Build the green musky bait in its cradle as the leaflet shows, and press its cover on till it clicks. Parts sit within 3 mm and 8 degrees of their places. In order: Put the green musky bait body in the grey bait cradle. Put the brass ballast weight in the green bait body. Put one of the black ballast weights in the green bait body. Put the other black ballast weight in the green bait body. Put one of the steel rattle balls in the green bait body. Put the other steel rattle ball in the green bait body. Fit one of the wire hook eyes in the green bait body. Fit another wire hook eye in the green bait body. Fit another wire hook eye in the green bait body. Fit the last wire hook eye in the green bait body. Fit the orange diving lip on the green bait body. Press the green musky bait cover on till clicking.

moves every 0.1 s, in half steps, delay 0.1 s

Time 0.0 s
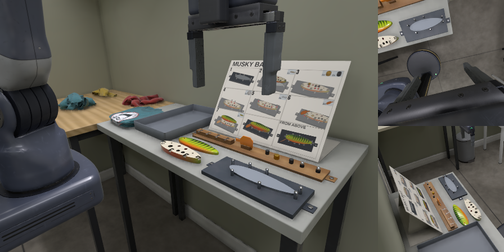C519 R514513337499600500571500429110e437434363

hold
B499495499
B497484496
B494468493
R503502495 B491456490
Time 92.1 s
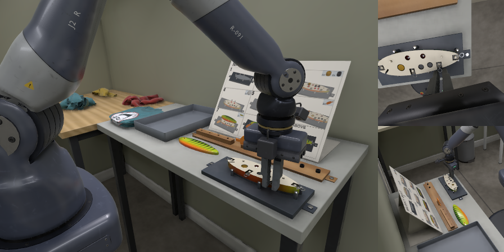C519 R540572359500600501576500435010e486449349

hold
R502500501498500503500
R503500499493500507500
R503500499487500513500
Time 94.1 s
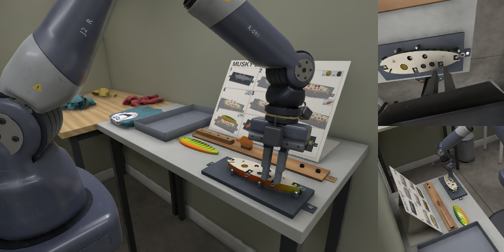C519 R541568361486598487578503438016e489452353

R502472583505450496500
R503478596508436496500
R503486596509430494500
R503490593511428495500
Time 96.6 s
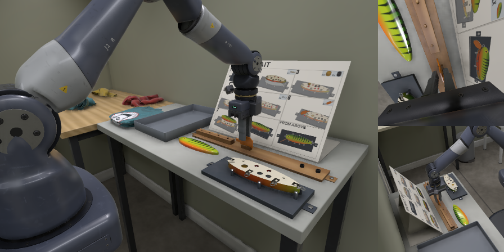C519 R542571422500600500574500567016e487462381

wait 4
R499498497
hold
hold
hold
R498498499500502500484
hold
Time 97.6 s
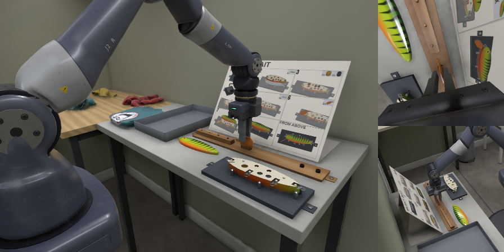C519 R542571421500600500574500567016e487462381

hold
R499498497
hold
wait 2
R498482499
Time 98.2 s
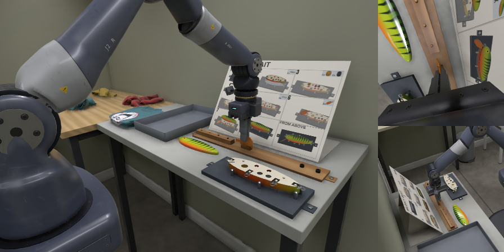C519 R542571421500600500575500566002e487462381

R498468496500502500500
R488464485500520500500
R478468471500542500500
R474476463500560500500
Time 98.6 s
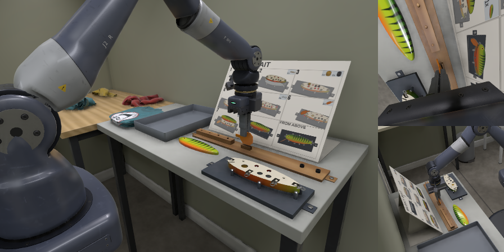C519 R541566420500600500579500562002e485459379

R473484461502570501500
R473490461502574501500
R474492463500574500500
R476494467499576502500
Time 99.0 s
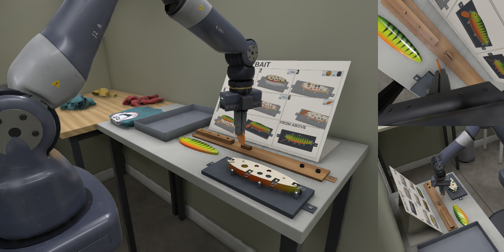C519 R536562413500600501599500517002e480452374

R478496468499576502500
R478498468500576500500
R476496467500576500500
R476498467500574500500
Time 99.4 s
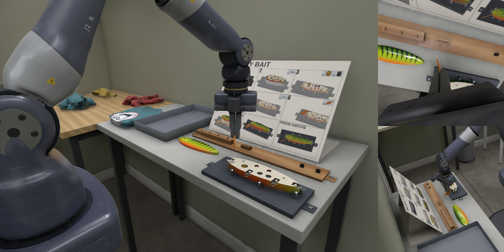C519 R531562406500600500592500461002e477448370

R478498468500576500500
R478500468500576500500
R477500466502576501500
R474500463502576501500
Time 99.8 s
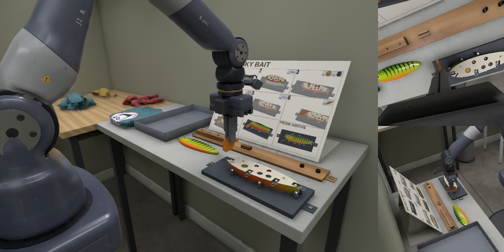C519 R526562399500600500558500418002e473445366

R474500463500572500500
R472504462499566502500
R476508464500556500500
R481512471500540500500
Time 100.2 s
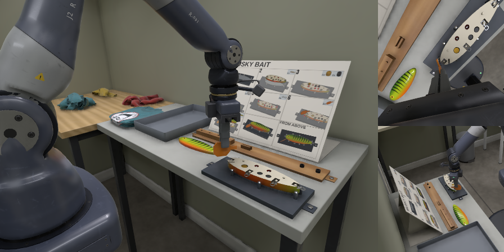C519 R520562392500600500508500400002e470442362

R488516482500520500500
R494518491500508500500
R498516496
R498508499
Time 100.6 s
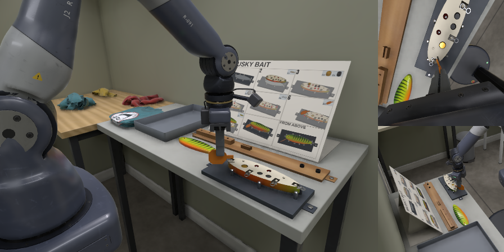C519 R518566387500600500488500401002e470441361

hold
hold
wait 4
R499502497
R501504496
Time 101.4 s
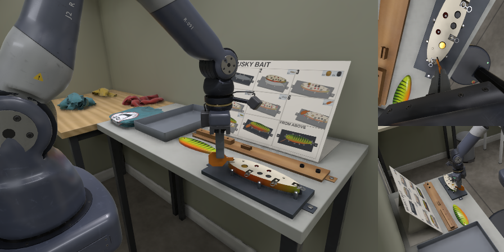C519 R517567387500600500488500401002e471442362

R502506494500502500500
R501504496
R498502499
hold
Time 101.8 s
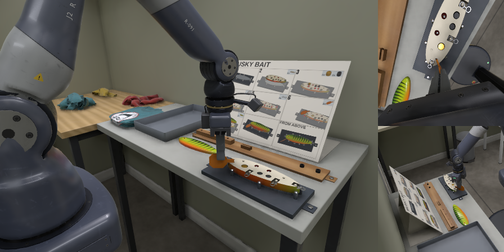C519 R518568387500600500487500401002e471442362

R499502502
hold
R499504502
hold
R498506499
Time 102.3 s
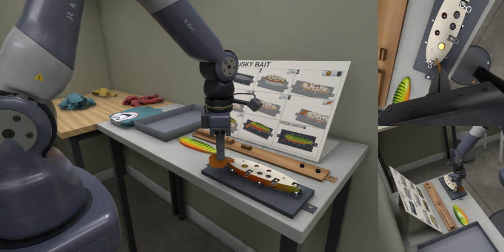C519 R518568387501600500487500401002e471442362

R501510498
R501512498
R500500500
R498500499
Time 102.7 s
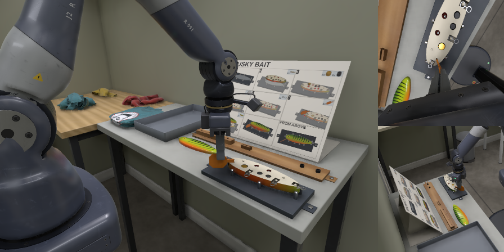C519 R518568387501600500487500401002e471442362

hold
hold
hold
hold
R498496499
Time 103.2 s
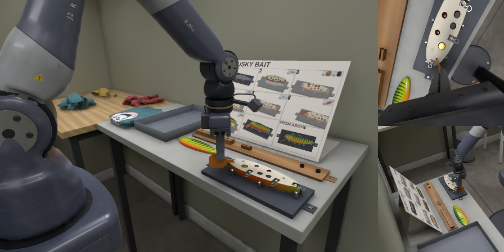C519 R518568387500600500487500401002e471442362

R498492499
R500494500500498500500
R500496500
hold
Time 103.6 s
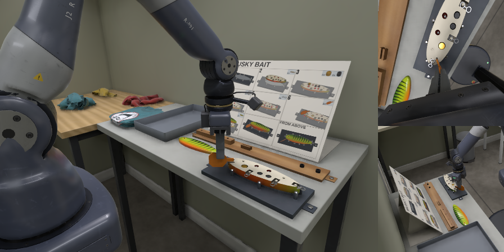C519 R518567387500600500488500401002e471442362

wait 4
R500500500
hold
hold
hold
R499502497
R499504494
R499506494
hold
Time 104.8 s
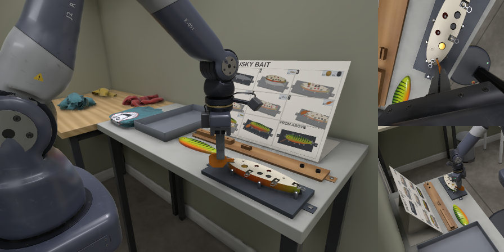C519 R518567387500600500488500401002e471442362

R498504499
hold
R500504500
R499504502501500503500
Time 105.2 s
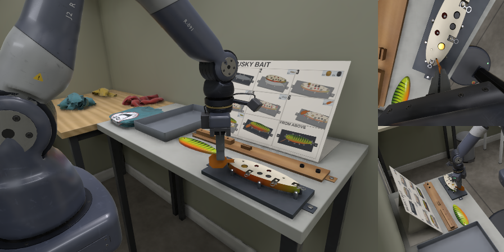C519 R518568386501600500488500401002e471442362

R501504503
R501504503
R499504504
hold
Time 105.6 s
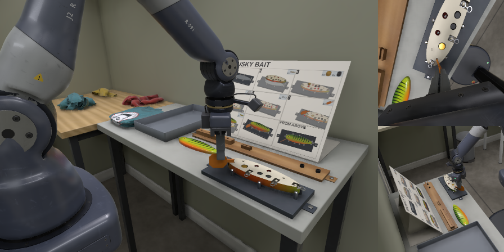C519 R518568387500600500488500401002e472443362

R500500500
hold
R499502497
R499506497
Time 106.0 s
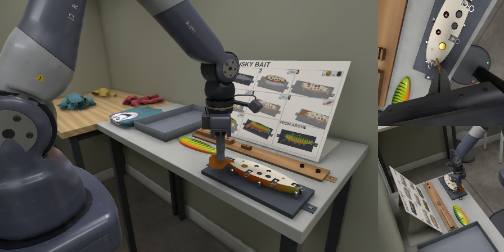C519 R518569387500600500488500401002e472443362

R499508497
R501506498
R501504498
hold
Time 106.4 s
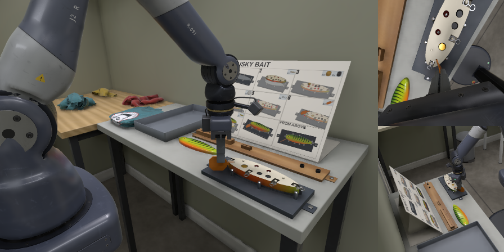C519 R518570387500600500488500401002e473443363

hold
R501502498500500500540
R501500498500500500540
R499500497500500500540
R498498499500500500540
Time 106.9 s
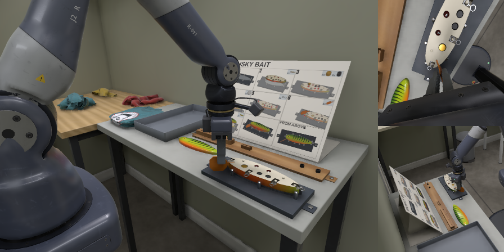C519 R518570387499600500488500401014e473444363

R498500499500500500540
R500500500500500500540
R500500500500500500535
hold
